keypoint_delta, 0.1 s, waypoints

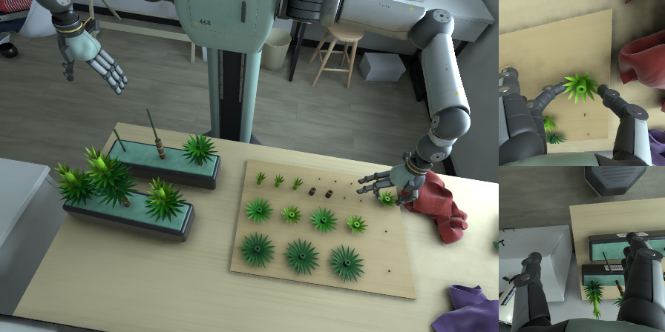R -392 552 627, 0 100 0, 99 0 -14, 126, tips 0 -75 145, 23 74 147, 0 74 147, -23 74 147. L 512 768 402, -5 99 -14, 93 -1 -38, 48, tips 0 34 145, 23 -95 136, 0 -32 146, -23 -94 135. Base. Camera 805, 7 84 55, 100 -8 0

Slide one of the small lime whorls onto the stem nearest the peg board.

R499500500501501500501501500t500500500i500500500m500500500r500500500 L491470500485501505511499495t500498499i500501501m500503500r500501501 B501500500
